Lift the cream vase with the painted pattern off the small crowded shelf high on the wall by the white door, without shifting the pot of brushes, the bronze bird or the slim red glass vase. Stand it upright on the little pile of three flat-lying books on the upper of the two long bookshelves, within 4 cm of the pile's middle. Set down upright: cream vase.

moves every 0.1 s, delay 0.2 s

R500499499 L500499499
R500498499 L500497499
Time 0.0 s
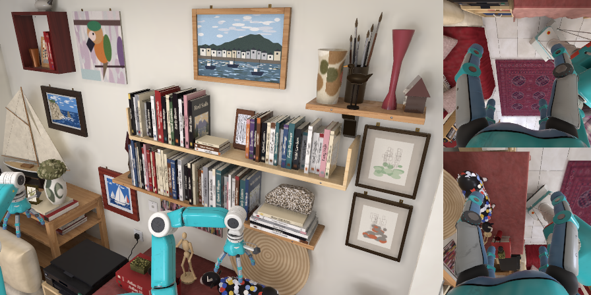C521 R518714500500600500403500476126t500427623i572500623m500572623r428500623e450679517 L295701547499600500597501525126t500573623i573500623m500427623r427500623e296684484

R500495499e501498503 L500494499e501496499
R501491499e503494505 L501490499e501491499
R501487499e503490505 L501486499e501486498
R500483498e502486504 L500483499e501483499
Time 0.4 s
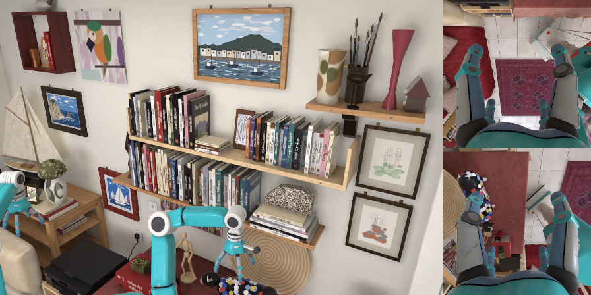C521 R518713500500600500403500476126t500427623i572500623m500572623r428500623e451679518 L295700547499600500597501525126t500573623i573500623m500427623r427500623e297684484

R500479499e502483503 L500479499e502480499
R500476499e502481503 L500476499e503479501
R500473499e503480502 L500472499e506479503
R500473499e503480501 L500472500e509478503
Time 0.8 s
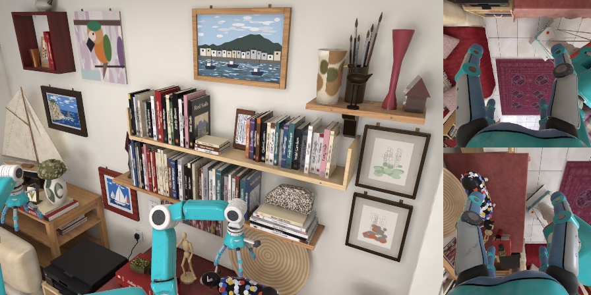C521 R518705500500600500403500476126t500427623i572500623m500572623r428500623e452673519 L295692546499600500597501525126t500573623i573500623m500427623r427500623e298677484

R501474499e502479501 L500474500e507477501
R501476499e502480501 L500476499e505477500
R500477500e501480501 L500476499e504478500
R500477500e501480502 L500477500e502478500
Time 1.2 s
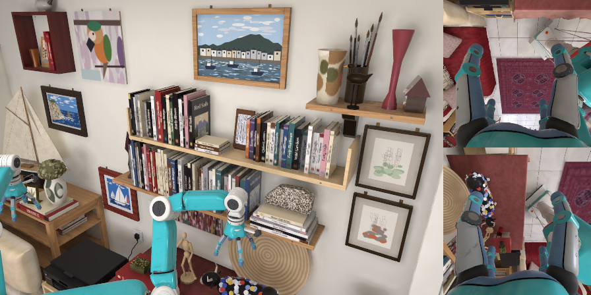C521 R518694499500600500403500476126t500427623i572500623m500572623r428500623e453664520 L295681546499600500597501525126t500573623i573500623m500427623r427500623e301667485

R500477500e501480502 L500477500e501478500
R500477499e501480501 L500477499e501478500
R500477499e501480501 L500476499e504478500
R500478499e501480501 L500477499e500479500
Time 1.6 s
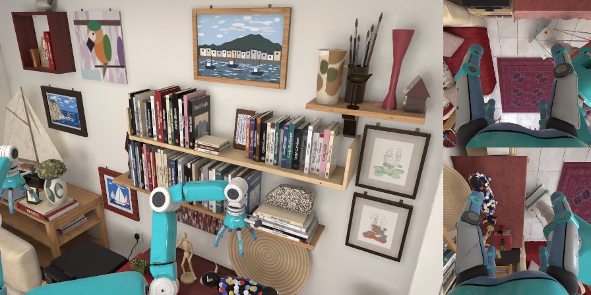C521 R518684500500600500403500476126t500427623i572500623m500572623r428500623e453655521 L295671546499600500597501525126t500573623i573500623m500427623r427500623e302657485

R500477499e501480501 L501477500e500479500
R500476499e501480501 L500477500e502479500
R500477499e501480501 L500477500e500479500
R501478499e501480501 L500477499e499479499
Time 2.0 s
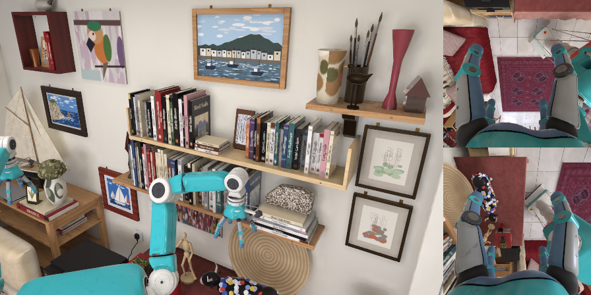C521 R518675500500600500403500476126t500427623i572500623m500572623r428500623e453646521 L295662546499600500597501525126t500573623i573500623m500427623r427500623e303648485

R500477499e501480501 L500476499e502478500
R500476500e501480502 L500476499e502478500
R500477500e501480502 L501476500e501478500
R500478499e501479501 L500478500e498479499
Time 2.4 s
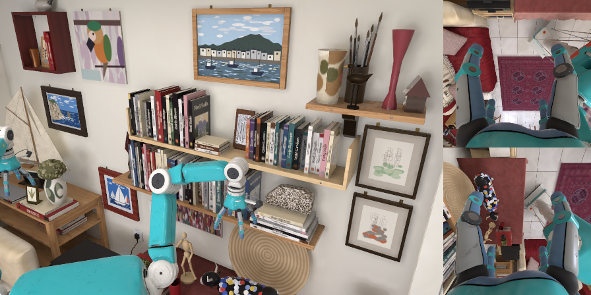C521 R518665500500600500403500476126t500427623i572500623m500572623r428500623e454637522 L295652546499600500597501525126t500573623i573500623m500427623r427500623e303638485

R500478499e501479501 L500478499e497479499
R500477499e501480501 L500477499e500478499
R500477499e501480502 L500476499e501478500
R501478499e501480502 L501477499e499478499
